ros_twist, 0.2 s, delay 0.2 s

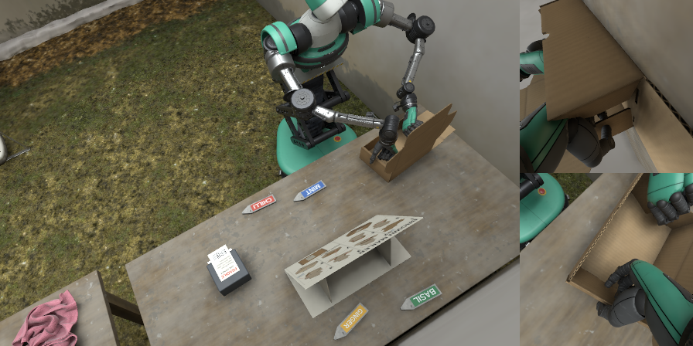R 594 -82 835, 5 -55 -83, -8 83 -55, 11, tips 16 35 123, 15 79 125, 6 44 72, -10 40 63, -21 39 57. L 612 158 828, 89 28 -37, -29 96 4, 0, tips 17 -37 106, 19 -51 108, 6 -45 63, -10 -43 56, -22 -42 51. Base. Camera 1144 -726 2049, -52 15 -84, 46 88 -13

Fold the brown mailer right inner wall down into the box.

right_twist: {linear: {x: -0.004, y: 0.016, z: 0.014}, angular: {x: 0.76, y: 0.07, z: 0.00}}
right_gripper: {position: 0.000}
right_thumb: {thumb_x: -0.001, thumb_y: 0.015, thumb_z: -0.002}
right_index: {index_x: -0.002, index_y: -0.010, index_z: -0.003}
right_middle: {middle_x: 0.000, middle_y: 0.000, middle_z: 0.000}
right_ring: {ring_x: 0.000, ring_y: 0.002, ring_z: -0.005}
right_little: {little_x: 0.000, little_y: 0.000, little_z: 0.000}
left_twist: {linear: {x: 0.000, y: 0.000, z: 0.000}, angular: {x: 0.00, y: 0.00, z: 0.00}}
left_gripper: {position: 0.000}
left_thumb: {thumb_x: 0.000, thumb_y: 0.000, thumb_z: 0.000}
left_index: {index_x: 0.000, index_y: 0.000, index_z: 0.000}
left_middle: {middle_x: 0.000, middle_y: 0.000, middle_z: 0.000}
left_ring: {ring_x: 0.000, ring_y: 0.000, ring_z: 0.000}
left_little: {little_x: 0.000, little_y: 0.000, little_z: 0.000}
cmd_vel: {linear: {x: 0.000, y: 0.000}, angular: {z: 0.00}}
